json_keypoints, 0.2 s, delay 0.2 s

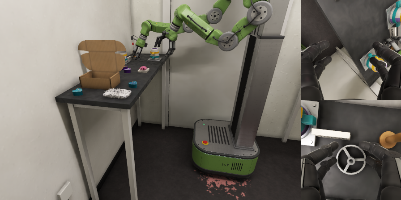R 741 -139 825, 43 6 -90, 13 -99 0, 38, tips 18 -31 145, 18 23 144, -18 39 146, -18 -39 146. L 481 62 914, 49 -16 -86, 74 -44 50, 85, tips 18 51 147, 18 -51 147, -18 -50 147, -18 50 147. Base. Camera 274 1233 1115, 22 -87 -43, -97 -24 -3
{"right": {"points": [688.7, -145.5, 932.6, 736.9, -109.8, 824.7, 744.5, -167.5, 824.7], "thumb": [18.2, -30.8, 145.4], "index": [18.4, 23.4, 144.0], "middle": [-18.4, 39.0, 146.3], "ring": [-18.4, -38.6, 146.4]}, "left": {"points": [422.6, 81.3, 1016.7, 520.0, 38.6, 940.2, 441.9, 84.6, 887.1], "thumb": [18.4, 50.5, 146.7], "index": [18.4, -50.5, 146.7], "middle": [-18.4, -50.1, 147.0], "ring": [-18.4, 50.3, 146.8]}, "base": [0.0, 0.0, 0.000]}

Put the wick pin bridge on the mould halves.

{"right": {"points": [687.7, -139.1, 977.2, 740.5, -99.8, 869.3, 740.1, -178.8, 869.3], "thumb": [18.2, -37.7, 146.9], "index": [18.4, 37.7, 146.7], "middle": [-18.4, 36.3, 146.4], "ring": [-18.4, -37.0, 146.4]}, "left": {"points": [422.5, 81.3, 1016.7, 520.1, 38.5, 940.3, 441.7, 84.7, 887.1], "thumb": [18.4, 50.6, 146.7], "index": [18.4, -50.3, 146.7], "middle": [-18.4, -50.4, 147.0], "ring": [-18.4, 50.6, 146.8]}}
